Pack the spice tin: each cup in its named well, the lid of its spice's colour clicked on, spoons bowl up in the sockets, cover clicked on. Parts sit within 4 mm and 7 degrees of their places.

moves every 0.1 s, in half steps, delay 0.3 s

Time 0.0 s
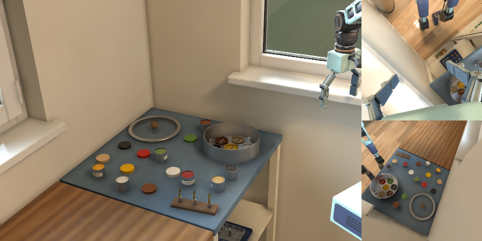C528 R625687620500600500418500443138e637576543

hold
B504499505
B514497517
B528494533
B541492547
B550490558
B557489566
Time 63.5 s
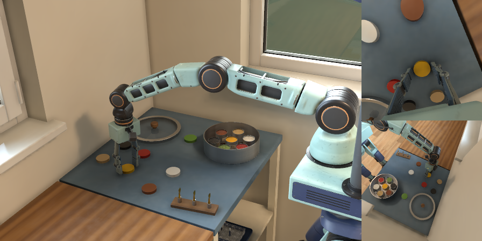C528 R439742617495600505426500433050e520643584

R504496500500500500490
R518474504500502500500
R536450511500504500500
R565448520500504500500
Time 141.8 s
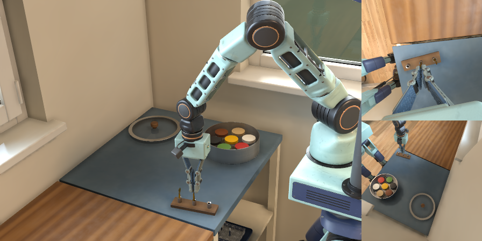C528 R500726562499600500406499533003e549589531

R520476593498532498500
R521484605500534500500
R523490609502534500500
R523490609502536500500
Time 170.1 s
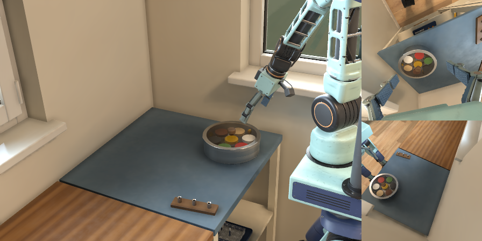C528 R554697624467591524441500419138e602569553

hold
hold
hold
hold
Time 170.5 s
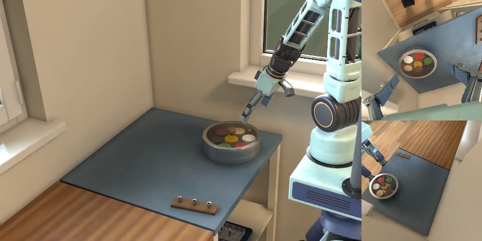C528 R554697624467591524441500419138e602569553

hold
hold
hold
hold
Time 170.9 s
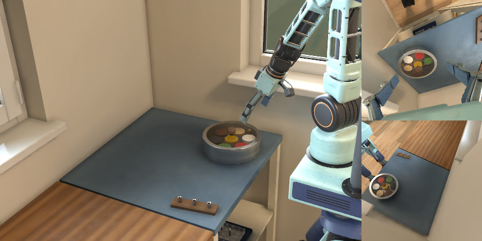C528 R554697624467591524441500419138e602569553

done
